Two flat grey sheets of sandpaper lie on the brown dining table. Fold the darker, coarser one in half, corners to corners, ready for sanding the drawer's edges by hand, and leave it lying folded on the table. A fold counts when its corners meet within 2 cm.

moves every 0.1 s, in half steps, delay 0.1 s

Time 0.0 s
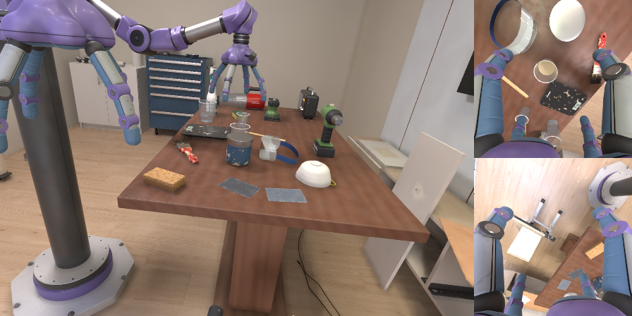C524 R439531350500600500537500593196t500390679i609500679m500609679r391500679 L503543510500600500463500407195t500610679i610500679m500390679r390500679

hold
Ri503500499r497500499
Ri513500494r487500494
Ri523500489r477500489
Ri526500486r474500486
Ri522500486r478500486
Ri515500489r485500489
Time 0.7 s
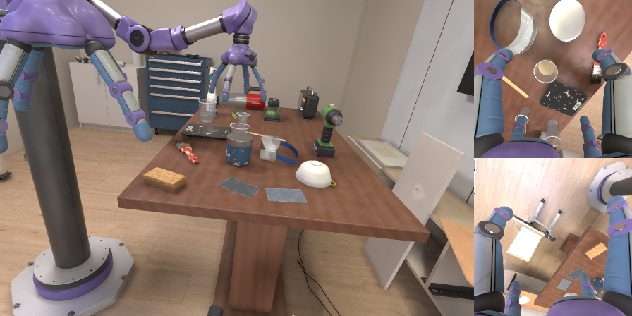C524 R439531350500600500537500593196t500390679i635500667m500609679r365500667 L503543510500600500463500407195t500610679i610500679m500390679r390500679

hold
Ri504500496r496500496
Rt500501500m500499500
R512504498506500494500t500512500m500488500
R532510496514502483500
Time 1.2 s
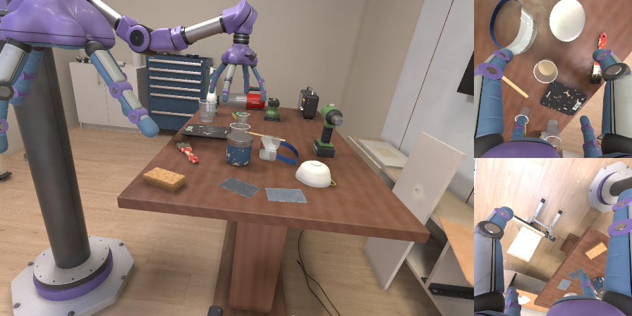C524 R439531350500600500537499593196t500391679i642500661m500608679r358500661 L503543510500600500463500407195t500610679i610500679m500390679r390500679

R546512492518502476500t500510500m500489500
R547512490519502473500t500506499m500490499
R547512490518504471500t500505500m500489500
R549514489520506471500t500506500m500489500
R549514489520506471500t500507500m500488500
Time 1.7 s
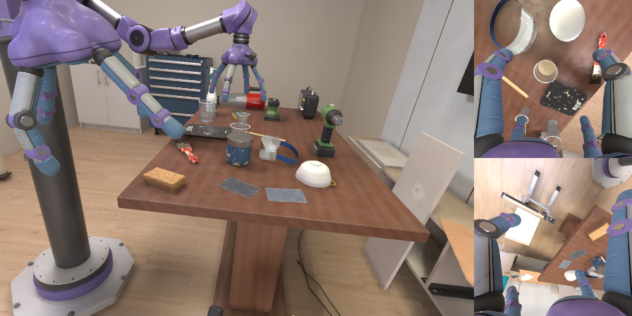C524 R452535348525595518537474589160t500408679i641500662m500587679r358500662 L503543510500600500463500407195t500610679i610500679m500390679r390500679

R547514490518506469500t500508500m500489500
R544512493518506469500t500508500m500489500
R544512495518506471500t500508500m500489500
R545512497517508472500t500508500m500495500
R546512499516508470500t500508500m500495500
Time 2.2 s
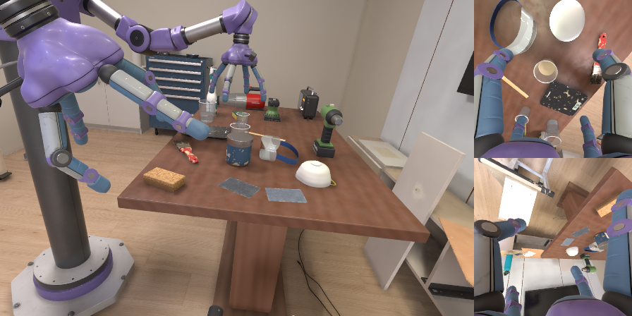C524 R463537347547583529532453582133t500419679i641500662m500572679r359500662 L503543510500600500463500407195t500610679i610500679m500390679r390500679

R544510501518508469500t500508500
R544508501518508469500t500508500
R545508503515508468500t500501500i504500497m500493499r496500497
R545508505515510468500t500508499i501500499m500482497r499500499
R544504506515512468500t500504500i504500497m500495500r496500497
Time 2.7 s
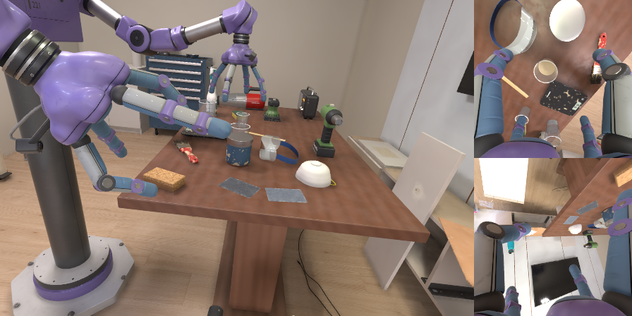C524 R477539347571560536521432571114t500430679i643500660m500562678r357500660 L503543510500600500463500407195t500610679i610500679m500390679r390500679

R542502508515512468500t500502500i503500497m500506501r497500497
R542502506516512470500
R542502506514514471500
R542502508514518471500i503500497r497500497
R540502509515520473500i504500496r496500496
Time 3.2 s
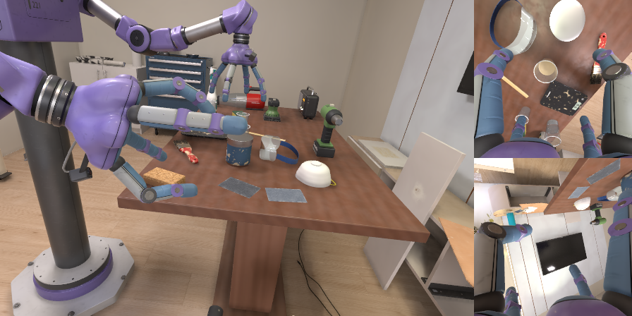C524 R487538349587536534509421560117t500432679i643500660m500568679r357500660 L503543510500600500463500407195t500610679i610500679m500390679r390500679

R540502509515522474500
R538504509514524477500
R537504512515526481500i503500497
R534504515518526482500
R535502519518526484500
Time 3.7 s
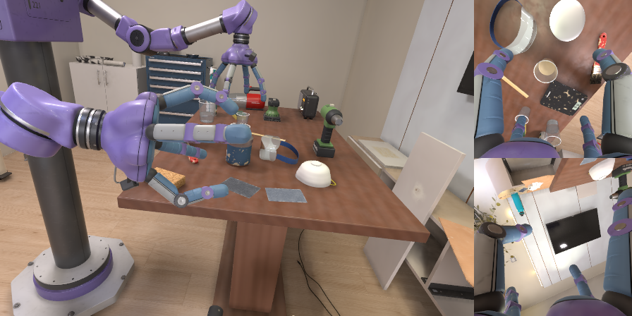C524 R498538351597513518503412548117t500432679i642500661m500568679r357500660 L503543510500600500463500407195t500610679i610500679m500390679r390500679

R534502521519526486500i503500497
R532498524519526486500
R528498523519528488500
R528498525519528488500i503500497
R529498527520528490500
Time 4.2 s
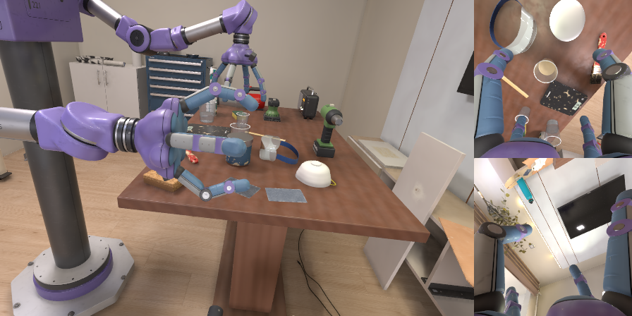C524 R507538355600499495501405531117t500432679i641500662m500568679r357500660 L503543510500600500463500407195t500610679i610500679m500390679r390500679

R530498531522528491500i503500497
R531498532524530495500i503500497
R532500536522530497500i506500494
R531504541521528502500
R532508544521526506500i507500494
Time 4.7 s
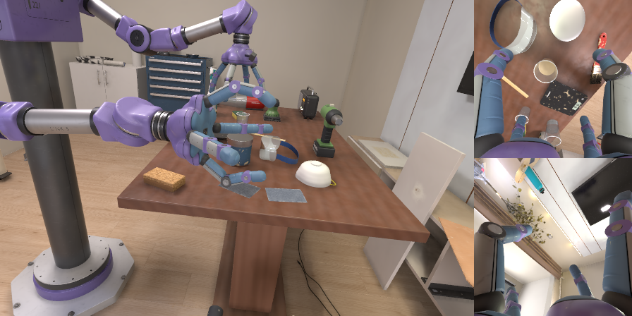C524 R515538363595497469501401512117t500432679i639500663m500568679r357500660 L503543510500600500463500407195t500610679i610500679m500390679r390500679

R534510550520524511500
R535514554519522513500i503500497
R533518555518518518500i503500497
R533518555519514521500i503500497
R531520553520512525500
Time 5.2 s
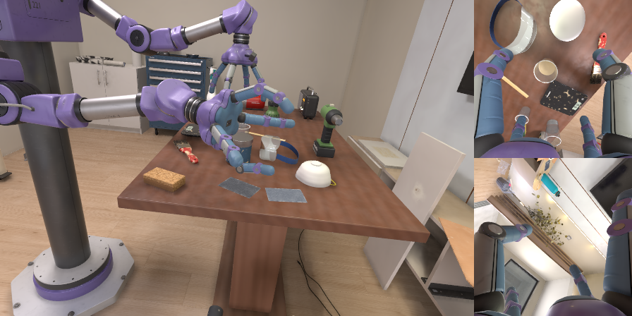C524 R523542375587515452513401493117t500432679i642500661m500568679r357500660 L503543510500600500463500407195t500610679i610500679m500390679r390500679

R528522552519508528500
R524524551519506528500i505500496
R521524548519504530500
R516526547520504532500i503500497
R511528545518502532500
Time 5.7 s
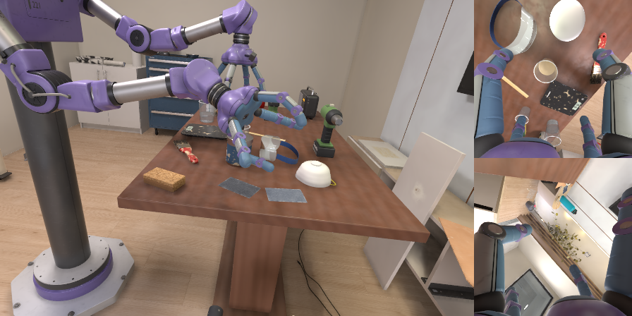C524 R530549389576543452535410475117t500432679i646500657m500568679r357500660 L503543510500600500463500407195t500610679i610500679m500390679r390500679

R509530543518500532500
R504532541518498532500
R500532540518498532500
R495536539518498532500
R491540538519500534500
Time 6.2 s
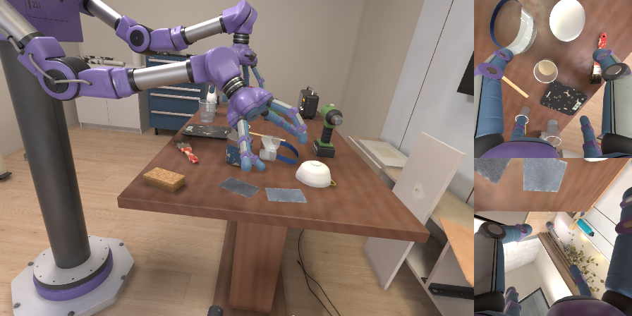C524 R531558400560570462559429462117t500432679i646500657m500568679r357500660 L503543510500600500463500407195t500610679i610500679m500390679r390500679

R485544534519500534500
R482542531519500534500
R477544528519500534500
R475544527520500532500
R470548524522500531500
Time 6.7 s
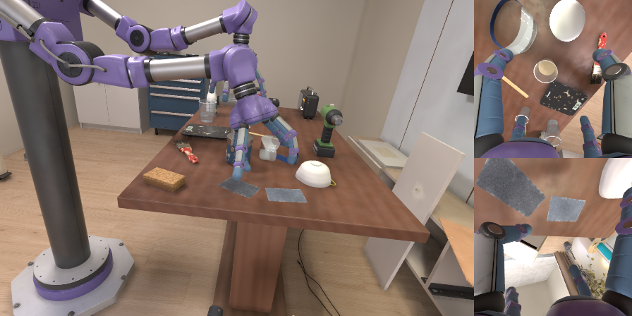C524 R525571410536590475576456452117t500432679i647500657m500568679r357500660 L503543510500600500463500407195t500610679i610500679m500390679r390500679

R465550523521500529500
R472538517517500522500
R486518508
R499502502503500503500
hold
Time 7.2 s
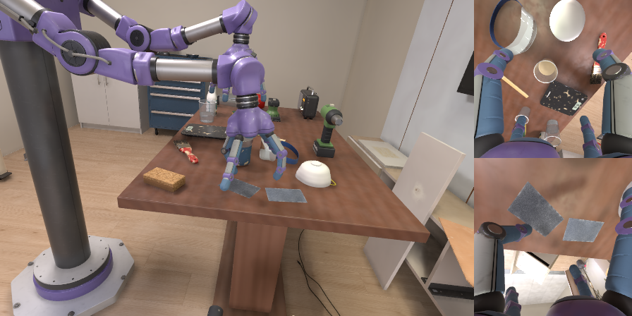C524 R518580414519597488582477448117t500432679i647500657m500568679r357500660 L503543510500600500463500407195t500610679i610500679m500390679r390500679

hold
R500504500
R502524501
R504544505
R504554505
